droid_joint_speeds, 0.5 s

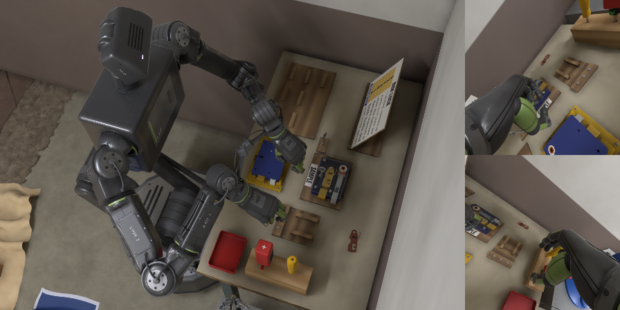R joints 61 42 -53 128 46 -101 67, 449 -145 243, 0 6 -100, 100 -2 0, 58, tips 15 10 124, 23 84 125, 6 84 125, -10 40 66, -22 39 60. L joints 32 20 -40 118 22 -93 29, 453 66 127, -1 2 -100, -93 36 1, 11, tips 17 -29 107, 18 -66 108, 6 -43 74, -10 -40 66, -21 -39 60. Torso joints 443. Base. Camera 669 -725 1755, -22 42 -88, 94 33 -7

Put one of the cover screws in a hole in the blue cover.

[-0.08, 0.41, 0.19, -0.18, 0.19, 0.28, -0.43, 0.39, 0.000, 0.000, 0.000, 0.000, 0.000, 0.000, 0.000, 0.000, 0.000, 0.000, 0.000, 0.000, 0.000, 0.000, 0.000, 0.04, -0.42, -0.34, -0.55, -0.26, 0.33, -0.02, 0.89, 0.000, 0.000, 0.000, 0.000, 0.000, 0.000, 0.000, 0.000, 0.000, 0.000, 0.000, 0.000, 0.000, 0.000, 0.000, 0.000, 0.000, 0.000, 0.000]
